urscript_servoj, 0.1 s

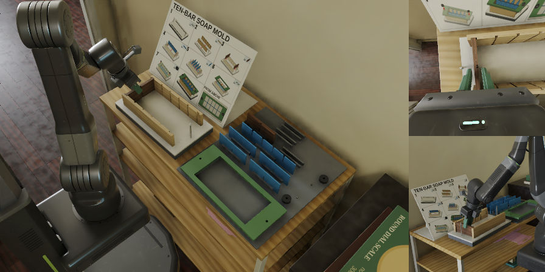R joints -52 21 117 -32 32 -105, 393 239 809, 37 2 -93, 5 -100 0, 22. Torso joints 291. Base. Camera -101 -710 1824, 41 47 -78, 75 -66 0
servoj([-0.9145, 0.3593, 2.0360, -0.5575, 0.5609, -1.8304])
rq_move(203)
set_torso([0.291])
set_base([0.000, 0.000, 0.0000])

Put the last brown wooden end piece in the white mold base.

servoj([-0.8708, 0.2905, 1.9843, -0.4324, 0.6511, -1.9365])
